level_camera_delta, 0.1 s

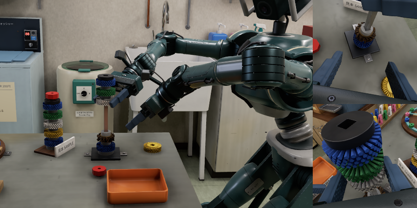R -141 342 1174, -54 42 -73, -80 0 60, 57. L -44 391 1140, -64 72 28, 38 -3 93, 73. Base. Camera 520, 1 28 96, 100 -4 0

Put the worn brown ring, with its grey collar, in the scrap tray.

R499479503500500500490 L500500500500500500501 B500500500
